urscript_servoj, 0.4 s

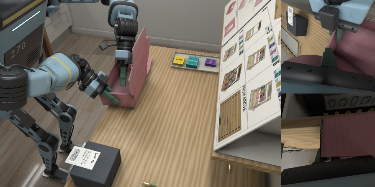R joints 120 25 -117 117 29 -81 -77, 548 -98 39, 78 -5 -63, -5 99 -14, 13. L joints 119 15 -98 78 -69 50 -118, 572 -71 111, 7 -59 -80, -8 80 -60, 0. Torso joints 412. Base. Camera 837 -690 682, -22 69 -69, 96 27 -3
servoj([2.0862, 0.4307, -2.0423, 2.0454, 0.5130, -1.4078, -1.3406]) # right
rq_move(224) # right
servoj([2.0805, 0.2617, -1.7090, 1.3583, -1.2064, 0.8734, -2.0651]) # left
rq_move(255) # left
set_torso([0.412])
set_base([0.000, 0.000, 0.0000])

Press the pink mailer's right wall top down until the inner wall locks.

servoj([2.0719, 0.4979, -2.0301, 2.0734, 0.4634, -1.3241, -1.2633]) # right
rq_move(255) # right
set_base([0.000, 0.000, -0.0001])
